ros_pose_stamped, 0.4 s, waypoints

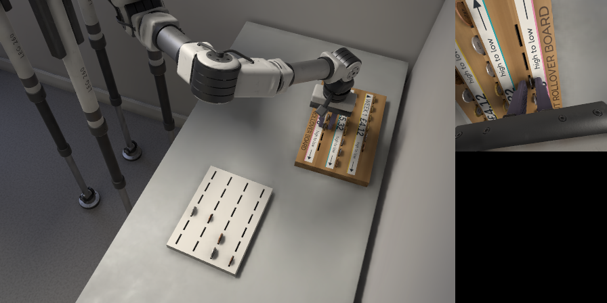R 742 134 37, -1 0 -100, -98 -19 1, 16. Base. Camera 897 -682 978, -30 51 -81, 86 51 0
pose: {position: {x: 0.7416, y: 0.1343, z: 0.0375}, orientation: {x: 0.770, y: -0.638, z: -0.002, w: 0.001}}
gripper: {position: 0.0156}
base: {forward: 0.0000, left: 0.0000, turn_left: 0.000}

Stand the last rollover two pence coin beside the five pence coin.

pose: {position: {x: 0.7400, y: 0.1217, z: 0.0708}, orientation: {x: 0.767, y: -0.642, z: -0.002, w: 0.001}}
base: {forward: 0.0000, left: -0.0002, turn_left: 0.000}
